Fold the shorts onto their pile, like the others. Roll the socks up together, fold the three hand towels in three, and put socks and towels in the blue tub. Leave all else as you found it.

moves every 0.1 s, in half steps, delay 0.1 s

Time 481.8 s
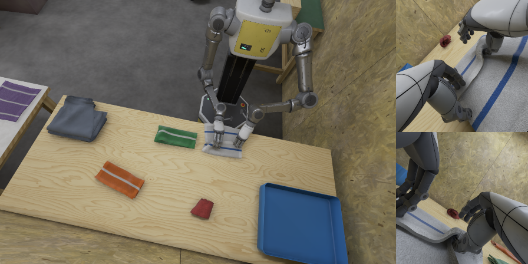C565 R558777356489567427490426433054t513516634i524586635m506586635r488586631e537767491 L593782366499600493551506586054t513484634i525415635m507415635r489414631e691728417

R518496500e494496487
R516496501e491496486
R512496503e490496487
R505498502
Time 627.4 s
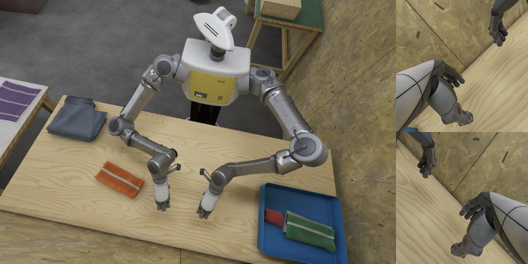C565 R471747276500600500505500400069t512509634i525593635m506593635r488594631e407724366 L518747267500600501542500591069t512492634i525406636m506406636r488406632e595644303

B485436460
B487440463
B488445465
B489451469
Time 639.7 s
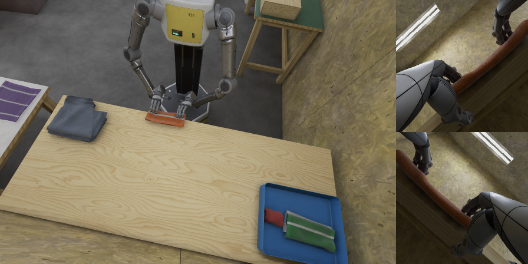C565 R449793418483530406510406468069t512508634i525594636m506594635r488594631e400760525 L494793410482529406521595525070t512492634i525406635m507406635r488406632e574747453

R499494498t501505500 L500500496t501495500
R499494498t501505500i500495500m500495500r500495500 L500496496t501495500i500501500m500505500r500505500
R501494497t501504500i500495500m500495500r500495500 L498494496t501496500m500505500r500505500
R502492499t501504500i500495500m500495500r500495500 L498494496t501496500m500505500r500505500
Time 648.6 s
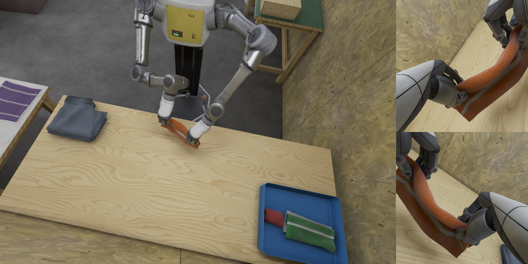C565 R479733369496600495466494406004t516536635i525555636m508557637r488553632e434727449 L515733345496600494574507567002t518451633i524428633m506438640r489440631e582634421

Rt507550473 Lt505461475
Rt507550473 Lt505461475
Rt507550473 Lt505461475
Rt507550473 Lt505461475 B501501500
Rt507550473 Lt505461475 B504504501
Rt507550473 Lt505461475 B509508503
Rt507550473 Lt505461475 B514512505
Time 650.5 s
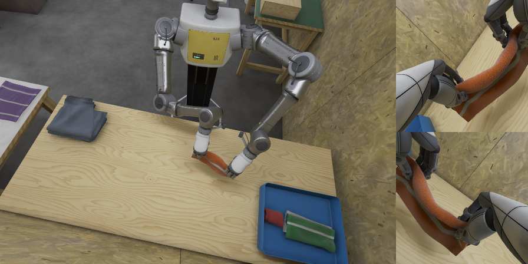C565 R529733321496600495476494403004t516536635i525555636m508556637r488552632e476727396 L567733301497600494566507574002t518451633i524428633m506438640r489440631e626634384

Rt507550473 Lt505461475 B552546518
Rt507550473 Lt505461475 B553547518
Rt507550473 Lt505461475 B553546518
R499498503500498500500t507550473 Lt505461475 B552545518
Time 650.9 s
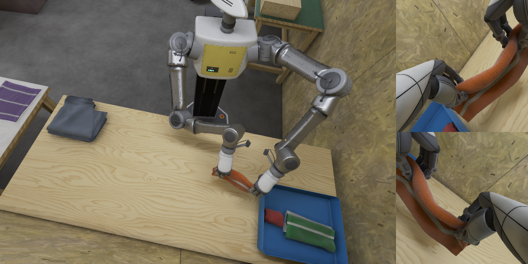C565 R561733295497600494482494402004t516536635i525555636m508556637r488552632e506727363 L600733277497600493562507578002t518451633i524428633m506438640r489440631e656634361

Rt507550473 Lt505461475 B551544518
Rt507550473 Lt505461475 B549543517
Rt507550473 Lt505461475 B547542516
Rt507550473 Lt505461475 B545540515
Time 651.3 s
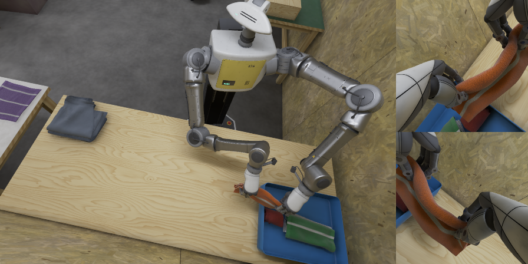C565 R586733277497600494487494401004t516536635i525555636m508557637r488552632e525727345 L626733261497600493558507581002t518451633i524428633m506438640r489440631e675633350

R497496504t507550473 Lt505461475 B542537515
Rt507550473 Lt505461475 B539534514
Rt507550473 Lt505461475 B535530512
Rt507550473 Lt505461475 B532527511
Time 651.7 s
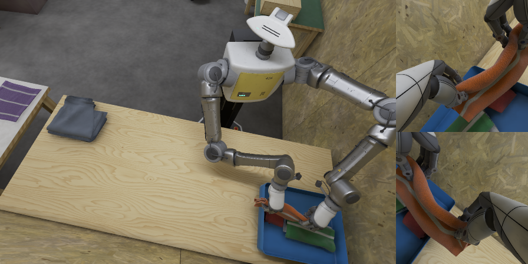C565 R611733260497600494492494401004t516536635i525555636m508557637r488552632e547727326 L652733246497600493555507583002t518451633i524428633m506438640r489440631e697633337

Rt507550473 Lt505461475 B528524510
Rt507550473 Lt505461475 B524521508
Rt507550473 Lt505461475 B519516506
Rt507550473 Lt505461475 B514512505
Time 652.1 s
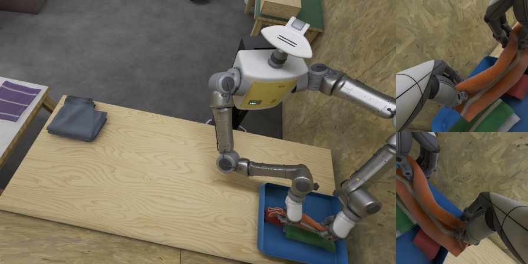C565 R627733250497600494494494400004t516536635i525555636m508557637r488552632e561727314 L669733237497600493552507585002t518451633i524428633m506437640r489440631e711633329

Rt507550473 Lt505461475 B509508504
Rt507550473 Lt505461475 B505504502
Rt507550473 Lt505461475
Rt507550473 Lt505461475
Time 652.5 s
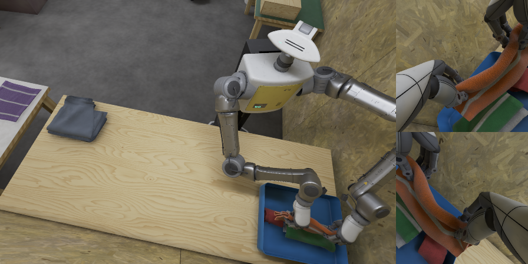C565 R634733247497600494496494400004t516536635i525555636m508557637r488552632e567727310 L675733234498600493551507586002t518451633i524428633m506437640r489440631e716633327

Rt507550473 Lt505461475
Rt507550473 Lt505461475
Rt507550473 Lt505461475
Rt507550473 Lt505461475
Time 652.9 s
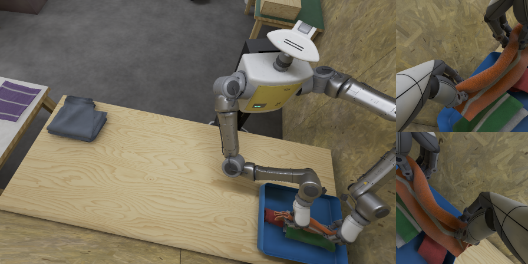C565 R633733247497600494496494400004t516536635i525555636m508557637r488552632e567727310 L675733234498600493551507586002t518451633i524428633m506437640r489440631e716633327

Rt507550473 Lt505461475
Rt507550473 Lt505461475
Rt507550473 Lt505461475
Rt507550473 Lt505461475
Rt507550473 Lt505461475
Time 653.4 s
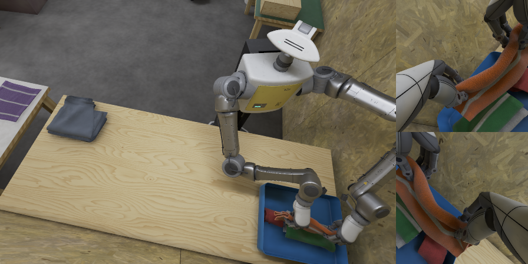C565 R634733247497600494496494400004t516536635i525555636m508557637r488552632e567727310 L675733234498600493551507586002t518451633i524428633m506437640r489440631e716633327

R503498501t507550473 L502498504t505461475
R512502503t507550473e506490493 L512500503t505461475
R526504503502500499500t507550473e510482489 L528504502502500499500t505461475
R540508501504500498500t507550473e515472484 L543510502504500498500t505461475
R551512500505498497500t507550473e521466484 L549514501504498498500t505461475e478500486
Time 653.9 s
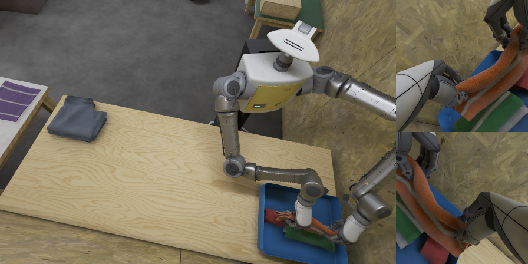C565 R637734247497600494495494400004t516536635i525555636m508557637r488552632e568726309 L678733234498600494551507586002t518451633i524428633m506437640r489440631e716633327

R551516500t507550473e521466484 L554518501505498497500t505461475e503520492
R551518500503498496500t507550473e522468485 L555520503505498497500t505461475e518536496
R549522501505500496500t507550473e523470487 L554526506508500498500t505461475e518542496
R547526502507500497500t507550473e523468487 L550528503508500498500t505461475e514544493
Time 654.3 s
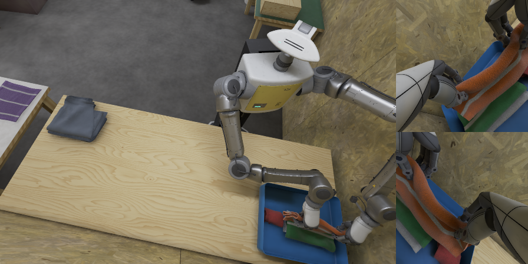C565 R648737246498600497496497400004t516536635i525555636m508557637r488552632e573719306 L690737234499600497551503586002t518451633i524428633m506438640r489440631e717635326

R541532503509498496500t507550473e525476493 L546534503509500496500t505461475e508546489
R536538501511498495500t507550473e530490503 L539540504510498498500t505461475e502550486
R532544503511500495500t507550473e532500512 L532544503510498498500t505461475e496554482
R523542502509500496500t507550473 L525542501510500498500t505461475e491552480
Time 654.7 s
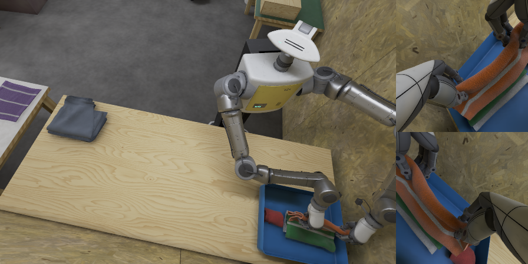C565 R658745247500600504496504400004t516536635i525555636m508556637r488552632e578715305 L700745235501600504550496586002t518451633i524428633m506438640r489440631e720643325

R515536504509498496500t507550473 L514536502507500497500t505461475e490544483
R504526503t507550473 L505524502505500497500t505461475e491538485
R499510503t507550473 L499510503t505461475e490522489
Rt507550473 Lt505461475e492512493
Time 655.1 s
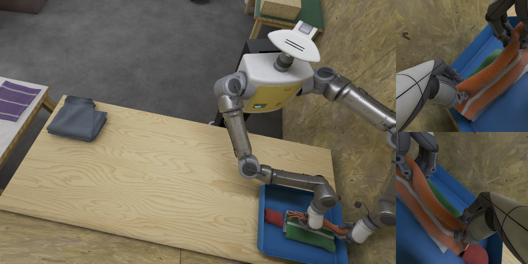C565 R662753247502599510496510401004t516536635i525555636m508556637r488552632e582716307 L704753235502600510550490586002t518451633i524428633m506438640r489440631e719651323

Rt507550473 Lt505461475
R497496504502500499500t507550473 Lt505461475
Rt507550473 Lt505461475
Rt507550473 Lt505461475
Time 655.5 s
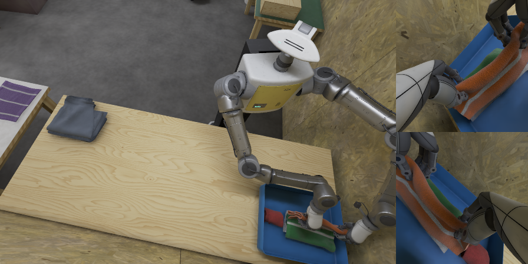C565 R662753247503599510496510401004t516536635i525555636m508556637r488552632e582716307 L704753235502599510550490586002t518451633i524428633m506438640r489440631e719651323

Rt507550473 Lt505461475
Rt507550473 Lt505461475
Rt507550473 L499494503t505461475
R499496503t507550473 Lt505461475
Rt507550473 L499494503t505461475
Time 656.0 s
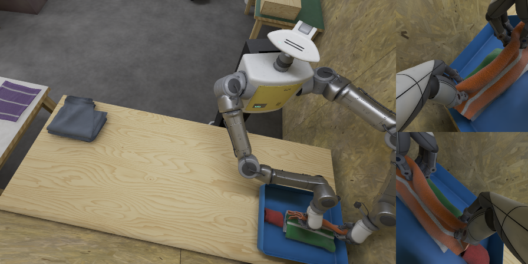C565 R662753247503599510496510401004t516536635i525555636m508556637r488552632e582716307 L704753235502599510550490586002t518451633i524428633m506438640r489440631e719651323

Rt507550473 Lt505461475
R497498504t507550473 Lt505461475
Rt507550473 Lt505461475
Rt507550473 Lt505461475
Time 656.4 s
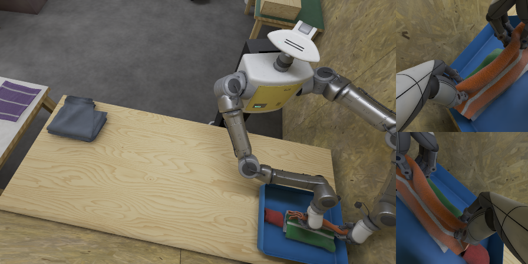C565 R662753247503599510496510401004t516536635i525555636m508556637r488552632e582716307 L705753235502599510550490586002t518451633i524428633m506438640r489440631e719651323

Rt507550473 Lt505461475
Rt507550473 Lt505461475
Rt507550473 Lt505461475
Rt507550473 Lt505461475
Rt507550473 Lt505461475
Rt507550473 Lt505461475
Rt507550473 Lt505461475
Rt507550473 Lt505461475
Rt507550473 Lt505461475
Rt507550473 Lt505461475
Rt507550473 Lt505461475
Rt507550473 Lt505461475
R496502502t507550473 L499502503502500499500t505461475
R496508502502500499500t507550473 L497508504t505461475
R496518502t507550473 L496518502504500498500t505461475e495536489
R496526502504500498500t507550473 L497526499504500498500t505461475e498548490
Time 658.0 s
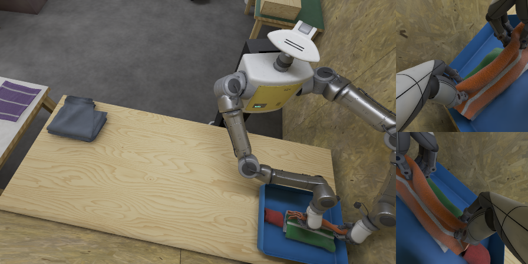C565 R662755247503599511496511401004t516536635i525555636m508556637r488552632e582716307 L704754235503599511550489586002t518451633i524428633m506438640r489440631e718652322

R497532499505500497500t507550473 L498534501505500497500t505461475e493550490
R496532497505500497500t507550473 L496534500505500497500t505461475e486550484
R493530494506500499500t507550473 L495530494505500497500t505461475e480556481
R492528488508500498500t507550473 L494526487507502497500t505461475e475562481
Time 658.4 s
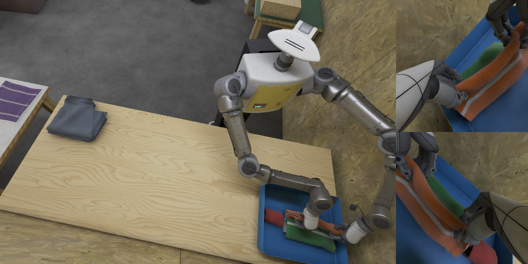C565 R662762247504599514496514401004t516536635i525555636m508556637r488552632e582718308 L704762234504599515550485585002t518451633i524428633m506438640r489440631e718660321

R491524482507502497500t507550473e511492499 L493524481507502497500t505461475e468570480
R492520479505502497500t507550473 L493522477505500497500t505461475e462574480
R491518482505500497500t507550473 L491518482504500498500t505461475e468574484
R493512486t507550473 L492512488t505461475
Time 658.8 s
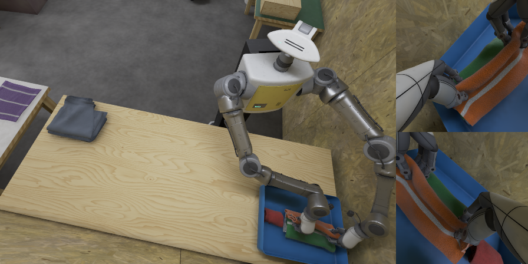C565 R661767243505598519495519402004t516536635i525555636m508556637r488552632e584717308 L703767229506598519551480584002t518451633i524428633m506438640r489440631e713671317

R495506494t507550473 L496506495t505461475
Rt507550473 Lt505461475
Rt507550473 Lt505461475
R496496502t507550473 Lt505461475
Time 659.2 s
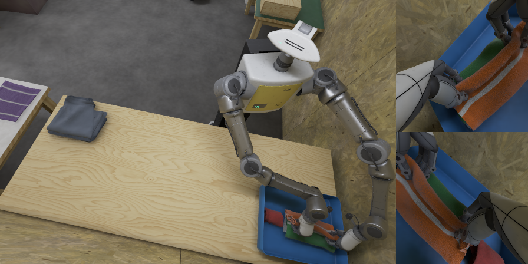C565 R661769241506598520496520402004t516536635i525555636m508556637r488552632e585716308 L703769228506598520551480584002t518451633i524428633m506438640r489440631e710677316

Rt507550473 L497496504502500499500t505461475
Rt507550473 Lt505461475
Rt507550473 Lt505461475
Rt507550473 Lt505461475
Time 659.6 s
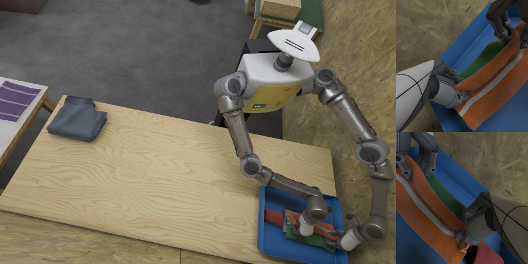C565 R660769241506598519496520402004t516536635i525555636m508556637r488552632e585716308 L703769228506598520551479584002t518451633i524428633m506438640r489440631e709678316

Rt507550473 Lt505461475
Rt507550473 Lt505461475
Rt507549474 Lt505462476m499525487
R496498502t504534485i496487494m498493495r500508501 L495496504t502478488i499507499m500513492r500494501
R496498500500500500500t500506496i499510499m499512498r500518501 L495496503t498507498i500497501m501491498r500485501
R496496497t498486499i501522500m499522498r500530501 L496496500498500501500t495527501i501492502m501484497r500481500e492526502
R496494495t497481500i501524499r500521500 L495496498t495531502i501491502m500484498e492534502
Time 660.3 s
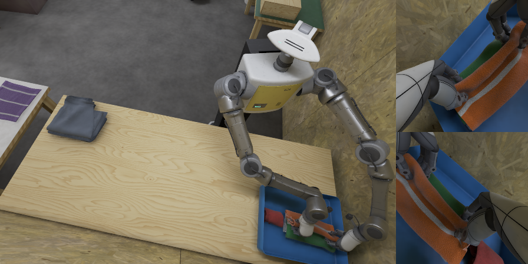C565 R660769240506598519495520402008t517538634i524562636m507564636r488564633e585716308 L702769227506598520551479584008t518454632i524426634m507433638r489430632e709678316

R495494494498500501500t496478500i500521498m500517499r500512498 L495494498t495527501m499486497r500491499e489534501
R495496494t499492500i500508499m500507500 L496494500t498509500i500498500m500494498e487532500
R496494495498500501500t500499500i500501500m500503500 L495492498498500501500t500501500m500498499e487528500
R495494498t500503500i500497501m500499500 L495494498496500500500t500497500m500501500e491524500
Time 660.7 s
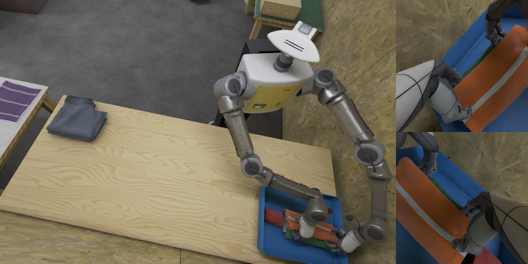C565 R660768238505598519495519402049t513518634i525584635m506582635r488581631e585715308 L702768226506598519551480584048t513482634i525419636m507418635r489418631e709681316

R494494496496500502500m500499500 L494494501e491522500
R496496495496500500500t500501500i500499500 L496494500496500502500e491524500
R496494495496500500500 L495492498496500502500e489524501
R494494496 L496494500e488524499
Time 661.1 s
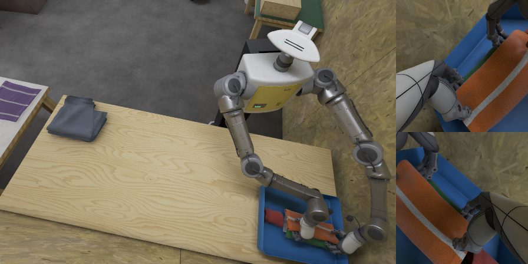C565 R659768237505599516495516401045t514520634i525581635m506581635r488582631e585715307 L701768224505599517551483584045t514480634i525419635m506419635r489418631e709683317

R496494495496500502500 L496492500496500500500e493522499
R496494497 L494492501e492524502
R497494499 L496492502
R496496500497500499500 L497496504498498501500
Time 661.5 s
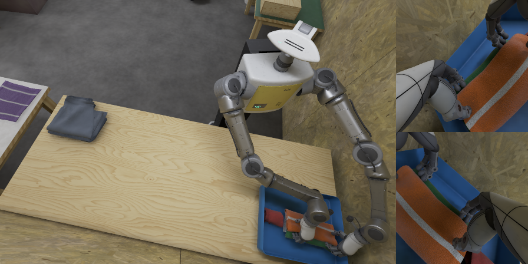C565 R659767236504599515495515401045t514520634i525581635m506581635r488582631e585714307 L701767223505599515551485585045t514480634i525419635m506419635r489418631e709684317

hold
hold
L496496506
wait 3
L497496508
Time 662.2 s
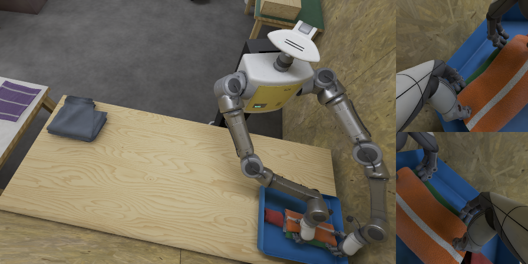C565 R659767235504599514495514401045t514520634i525581635m506581635r488582631e585714307 L701767222504599514551486585045t514480634i525419635m506419635r489418631e709685317

hold
L497494508
hold
hold
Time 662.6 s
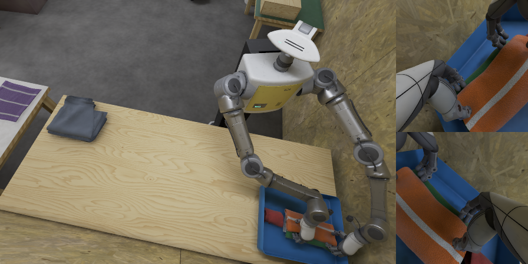C565 R659767235504599514495514401045t514520634i525581635m506581635r488582631e585714307 L701767223504599514551486585045t514480634i525419635m506419635r489418631e710684317

hold
R496496497496500502500 L496496502496500502500
R495494494495500503500 L495494498495502503500
R494490492490498502500 L493492494490502502500
R492490488488498503500 L491492491488500503500
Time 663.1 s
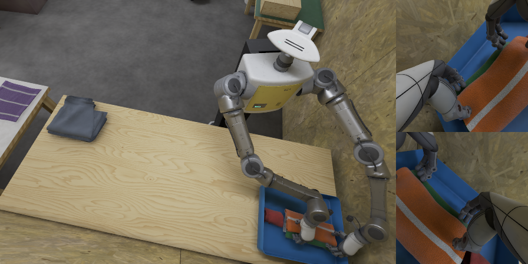C565 R659766234503599512495512401045t514520634i525581635m506581635r488582631e585714307 L701766222503599512551488585045t514480634i525419635m506419635r489418631e710684317

R492492488488500503500 L494492492488500503500
R494494492490500502500 L495492494490500502500
R496494497
hold
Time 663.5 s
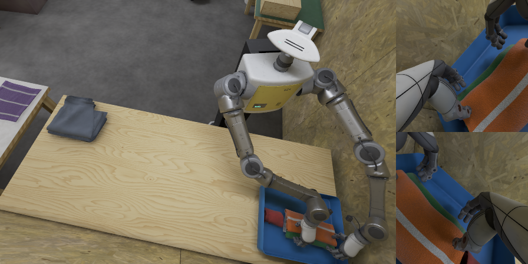C565 R658765231501600503496503400045t514520634i525581635m506581635r488582631e584714307 L700765218501600504552496585045t514480634i525419635m506419635r489418631e712685318

hold
R496498502
R496496502t500498500i500502500m500502500r500503500 L496494506t500502500i500498500m500498500r500498500
R496482502498502501500t499494500i500506500m500506500r500506500 L495480504498500501500t499505500i500494500m500494500r500494500
R495464503t499491500i500509500m500509500r500509500 L495462504496498500500t499509500i500491500m500491500r500491500
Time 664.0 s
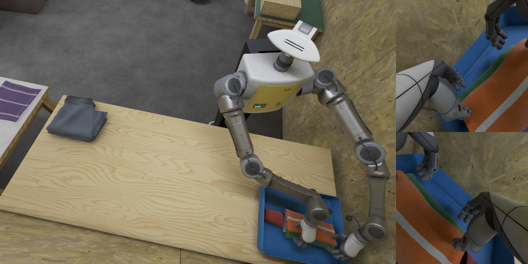C565 R658765231501600503496503400045t514520634i525581635m506582635r488582631e584714307 L700765218501600504552497586045t514480634i525419635m506418635r489418631e712684319

R490442507496498500500t498489500i500511500m500510500r500510500 L493440508494498501500t498511500i500489500m500489500r500489500
R483428510494496501500t498489500i500511500m500511500r500511500 L491426513494498501500t498511500i500489500m500489500r500489500
R472426520494492501500t498489500i500511500m500511500r500511500 L480424523495496503500t498511500i500489500m500489500r500489500
R462432527496490502500t498489500i500511500m500511500r500511500e447496481 L471432536496494502500t498511500i500489500m500489500r500489500
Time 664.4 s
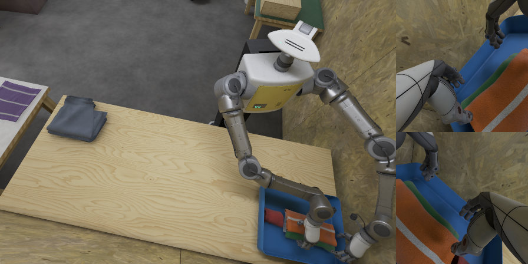C565 R656754231500600500496500400069t512508634i525594635m506593635r488594631e580713304 L699754219500600499551500586069t512492634i525406635m506406635r489406631e718673321

R454440533496490502500t498489500i500511500m500511500r500511500e441498483 L464438546496494502500t498511500i500489500m500489500r500489500
R449446537498490501500t498489499i500511500m500511500r500510500 L461442549496496502500t498511499i500489499m500489500r500490500
R448450540498490501500t499492499i500505500m500509500r500508500 L458448553498496501500t499508499i500495500m500492500r500492500
R444454542499490503500i500504500m500505500 L458454555498496501500i500496500m500495500
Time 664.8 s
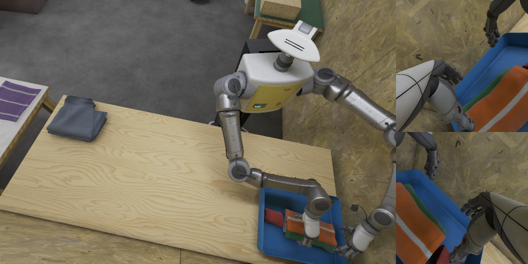C565 R647741237500600496504496400098t509494634i525609635m507608635r488608631e567713301 L692741227499600496547504588098t509506634i525392635m507392635r488391631e726655327

R442462545499488503500 L454458557498494501500
R440468546496488502500 L453466560496490502500
R439472549496488502500 L452470562496488500500
R441476548498488501500 L455474563496488500500
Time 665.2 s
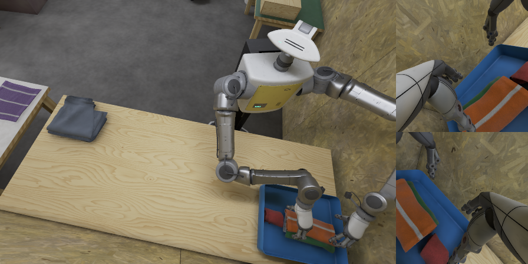C565 R636733246500600493512493401104t509490633i525611635m507613635r488613631e553716301 L683733239499600493542507590104t509510633i525389635m507387635r488387631e725638332

R453482537498490501500e451504503 L465480552498492501500
R466490527 L474488539500496500500
R475492523501496502500 L478490528500496500500
R475492523500496500500 L474488525498496501500e503492507
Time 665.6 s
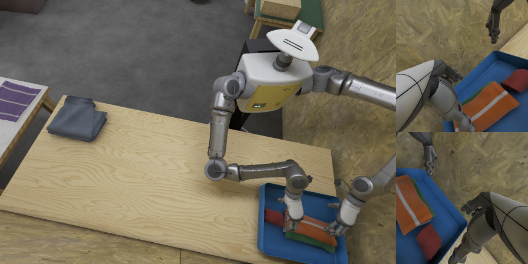C565 R625729254500600490518490402104t509490633i525611635m507613635r488613631e543718302 L675729249499599490536510593104t509510633i525390636m507387635r488387631e720624334

R466490527498494501500 L473488537498496501500e526504517
R454488539496492502500 L474492558499492498500e525500519
R443486549496490502500 L462488569497490499500e514496516
R438488551498490501500 L454488570496490500500e511500510
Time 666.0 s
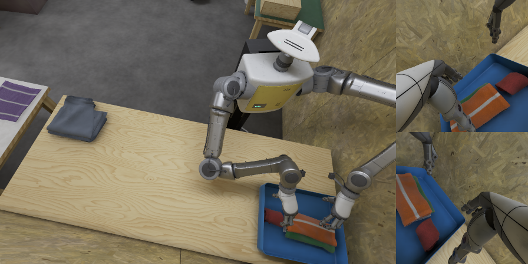C565 R619727259500599489523489403104t509490633i525611635m507613635r488613631e535720304 L670727257499599489532511594104t509510633i525390636m507387635r488387631e722621337

R443490544498492501500 L456488561496492500500e514508507
R457492536498494501500 L468492548497494499500e514514502
R473496524 L480496532e508514498
R487498510 L492498515
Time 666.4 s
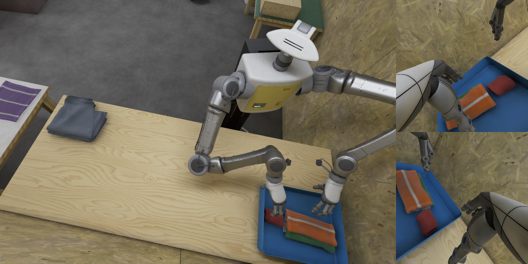C565 R606724269500599486529486405104t509490633i525611635m507613635r488613631e522722309 L661724270501599486526514596104t509510633i525390636m507387635r488387631e726623340

hold
hold
hold
hold
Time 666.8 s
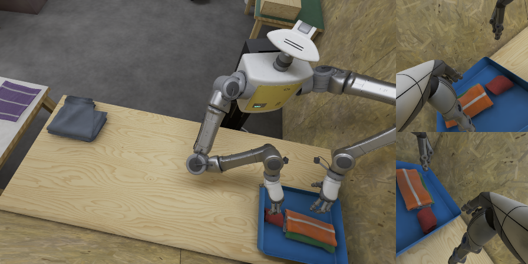C565 R606725270500599486529487405104t509490633i525611635m507613635r488613631e522722310 L661724271501599486526513596104t509510633i525390636m507387635r488387631e726623340

hold
R502498504 L500500500
hold
R501498502 L500500500
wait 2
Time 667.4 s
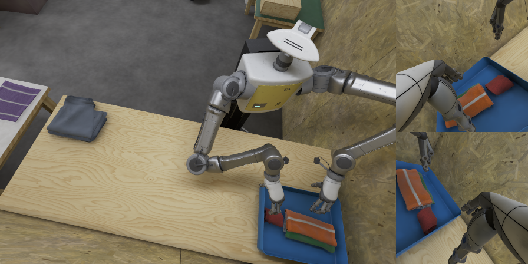C565 R606725270500599486529487405104t509490633i525611635m507613635r488613631e522722309 L661725271500599486526513596104t509510633i525390636m507387635r488387631e726623340

hold
hold
hold
hold
